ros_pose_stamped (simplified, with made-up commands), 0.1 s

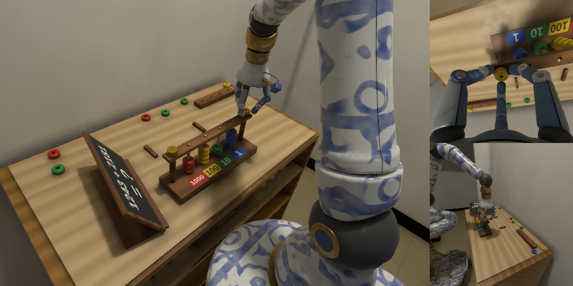R 438 -257 157, 0 0 -100, 69 72 0, 32, tips 0 -23 147, 20 12 146, -21 12 146. Base. Camera 75 305 570, 49 -59 -64, -71 -70 10
pose: {position: {x: 0.4381, y: -0.2572, z: 0.1570}, orientation: {x: -0.371, y: -0.929, z: -0.001, w: 0.000}}
gripper: {position: 0.0315}
thumb: {thumb_x: 0.0000, thumb_y: -0.0235, thumb_z: 0.1466}
index: {index_x: 0.0203, index_y: 0.0122, index_z: 0.1461}
middle: {middle_x: -0.0209, middle_y: 0.0120, middle_z: 0.1463}
base: {forward: 0.0000, left: 0.0000, turn_left: 0.000}

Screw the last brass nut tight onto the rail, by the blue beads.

pose: {position: {x: 0.4378, y: -0.2567, z: 0.1566}, orientation: {x: -0.140, y: -0.990, z: -0.001, w: 0.001}}
gripper: {position: 0.0311}
thumb: {thumb_x: 0.0000, thumb_y: -0.0233, thumb_z: 0.1461}
index: {index_x: 0.0202, index_y: 0.0122, index_z: 0.1460}
middle: {middle_x: -0.0201, middle_y: 0.0115, middle_z: 0.1462}
